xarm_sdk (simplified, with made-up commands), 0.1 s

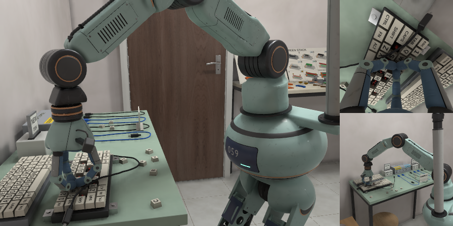R 597 71 883, 1 1 -100, 94 -33 1, 0, tips 0 -8 133, 6 4 133, -7 4 133. Base. Camera 690 659 1173, -48 -85 -23, -87 49 -2
arm.set_servo_cartesian([597.0, 70.8, 882.7, 179.5, -0.6, 70.9])
arm.set_gripper_position(0)
arm.move_thumb(0.0, -8.0, 132.6)
arm.move_index(6.3, 3.9, 133.0)
arm.move_middle(-7.4, 4.3, 132.8)
base.move(0.0, 0.0, 0.0)

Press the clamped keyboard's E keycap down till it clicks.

arm.set_servo_cartesian([596.1, 71.3, 872.7, 179.6, -0.6, 70.9])
arm.move_thumb(0.0, -6.0, 131.6)
arm.move_index(3.3, 1.9, 131.0)
arm.move_middle(-4.4, 2.3, 130.9)
base.move(0.1, 0.0, 0.0)
